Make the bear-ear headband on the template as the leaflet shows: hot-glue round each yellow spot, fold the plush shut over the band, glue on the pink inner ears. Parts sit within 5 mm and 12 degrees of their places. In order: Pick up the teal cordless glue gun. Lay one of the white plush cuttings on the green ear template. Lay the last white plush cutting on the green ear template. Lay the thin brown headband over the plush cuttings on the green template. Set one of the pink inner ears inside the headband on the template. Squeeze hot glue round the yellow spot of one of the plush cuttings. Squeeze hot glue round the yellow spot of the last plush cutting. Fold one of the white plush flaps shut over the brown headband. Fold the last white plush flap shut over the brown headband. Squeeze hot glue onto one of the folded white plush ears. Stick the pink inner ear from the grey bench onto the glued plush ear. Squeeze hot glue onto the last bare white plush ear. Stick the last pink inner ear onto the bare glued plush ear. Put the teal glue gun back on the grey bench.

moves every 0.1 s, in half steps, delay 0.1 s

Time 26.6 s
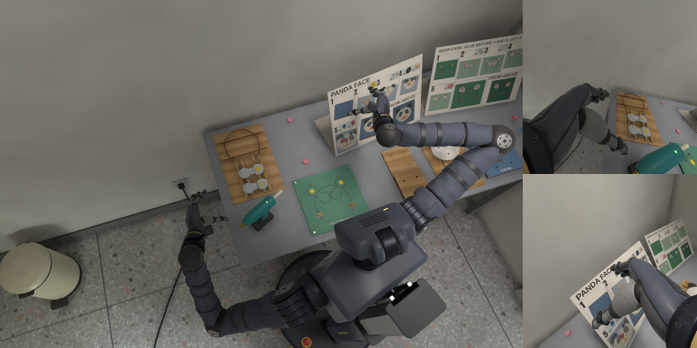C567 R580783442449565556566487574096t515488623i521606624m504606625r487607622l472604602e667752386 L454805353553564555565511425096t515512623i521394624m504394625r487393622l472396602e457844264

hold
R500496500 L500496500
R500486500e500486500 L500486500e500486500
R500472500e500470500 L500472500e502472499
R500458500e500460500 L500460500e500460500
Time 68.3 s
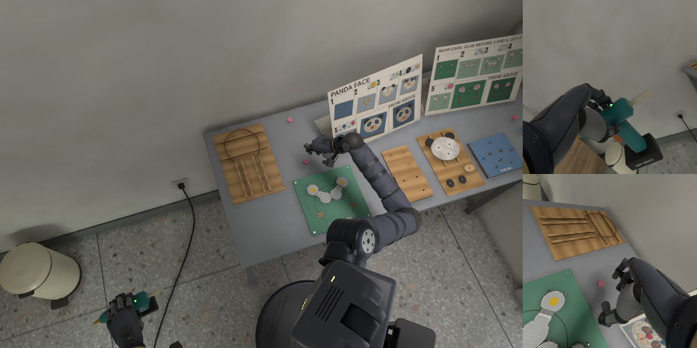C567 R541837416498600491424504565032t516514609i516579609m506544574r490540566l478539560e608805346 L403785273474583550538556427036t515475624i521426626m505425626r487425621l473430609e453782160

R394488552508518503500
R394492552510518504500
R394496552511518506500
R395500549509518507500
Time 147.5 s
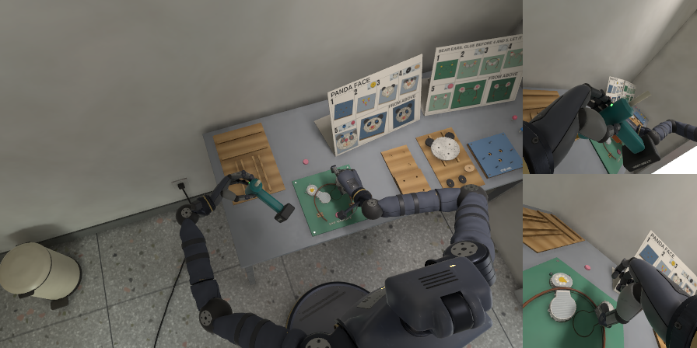C567 R563846390475588540454452575037t515511612i515582614m506543574r490540566l479539560e666794355 L486790363598518496493515401035t515475624i521425626m504425625r487424621l472429609e462790266

R479520453501454502500
R484522472500464500500
R493516488500480500500
R498506494500492500500
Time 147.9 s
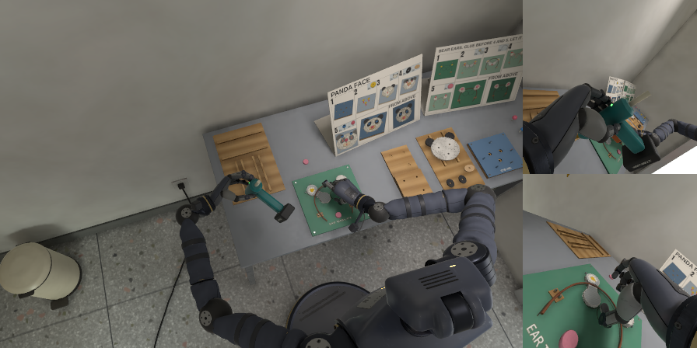C567 R558850381464588532434452558037t515511612i515582614m506543574r490540566l479539560e668793355 L486790363598518496493515401035t515475624i521425626m504425625r487424621l472429609e462790266

Lt504460482i499525493m501510498r500504500
hold
R500500500
hold
hold
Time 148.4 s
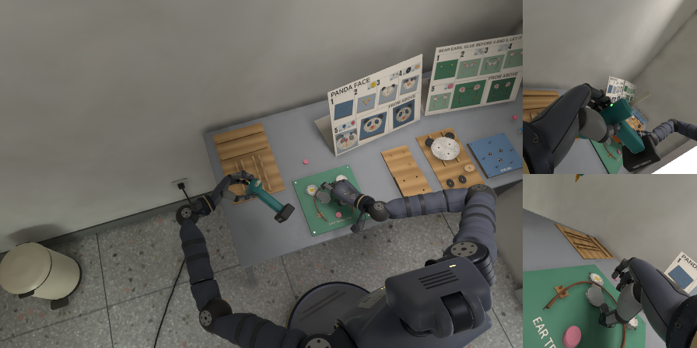C567 R558851380463588531433452557037t515511612i515582614m506543574r490540566l479539560e669793355 L486790363598518496493515401036t515475624i520425626m504425626r487424622l472429609e462790266

hold
R500508500501500502500
R498518501
R497522503
R495522504
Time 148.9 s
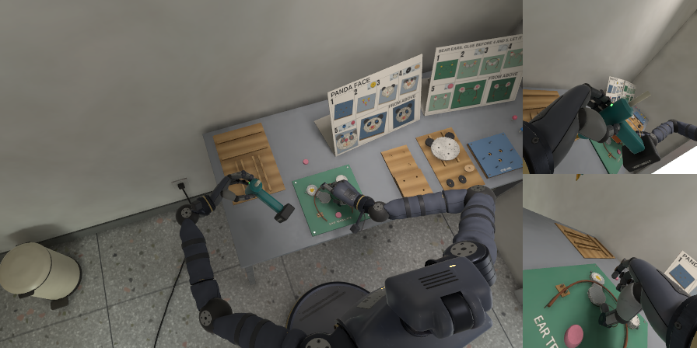C567 R558853381463587531433451556037t515511612i515582614m506543574r490540566l479539560e668795354 L486790363598518496493515401036t515475624i520425626m504425626r487424622l472429609e462790266

R491516506
R487508505
R484504509
R484500509
